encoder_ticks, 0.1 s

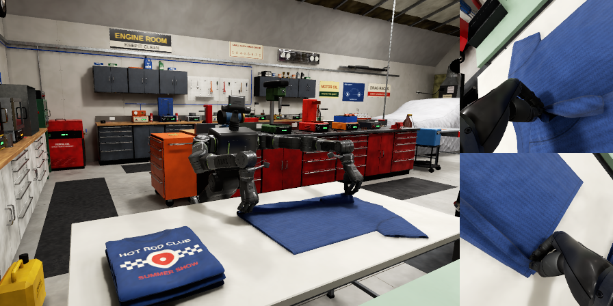R joints 90 25 -65 51 -112 97 -158, 629 -236 847, -54 0 -84, 84 0 -54, 0, tips 16 37 125, 22 51 126, 5 52 125, -12 47 122, -27 49 109. L joints 101 24 -85 37 81 -73 13, 719 279 875, -25 0 -97, -97 0 25, 0, tips 14 -42 125, 23 -51 126, 5 -51 126, -12 -47 122, -28 -49 109. Torso joints 185. Base. Camera 1659 -842 1287, -88 45 -16, 45 89 1
3076,2333,1313,2629,774,3150,245,0,16,37,125,22,51,126,5,52,125,-12,47,122,-27,49,109,3198,2322,1085,2464,2969,1222,2196,0,14,-42,125,23,-51,126,5,-51,126,-12,-47,122,-28,-49,109,185,0,0,2048

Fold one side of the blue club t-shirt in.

3080,2312,1308,2580,776,3152,221,1,20,76,105,19,31,116,5,42,120,-12,48,122,-27,49,109,3175,2303,1089,2424,2964,1248,2177,0,20,-78,105,18,-30,116,5,-41,120,-12,-47,122,-28,-49,109,185,0,0,2048
